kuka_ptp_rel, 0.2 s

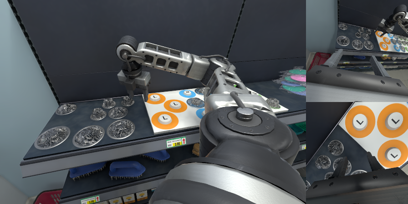R joints 79 80 -65 111 -103 108 -73, 385 -437 1099, 8 -27 -96, -98 -18 -3, 58. L joints 96 44 -66 129 -93 59 38, 374 -5 1247, 38 -73 -57, -84 -53 12, 83. Torso joints 480. Base. Head -58 33. Camera 87 -76 1374, 45 -71 -54, -85 -53 0

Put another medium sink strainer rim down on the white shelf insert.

R: PTP_REL {A1 4.17, A2 -9.23, A3 -3.92, A4 -4.20, A5 -1.77, A6 2.00, A7 0.38}
L: PTP_REL {A1 0.38, A2 -0.17, A3 0.22, A4 -0.30, A5 0.47, A6 0.28, A7 -0.05}
SET_torso({t1 -2.9})
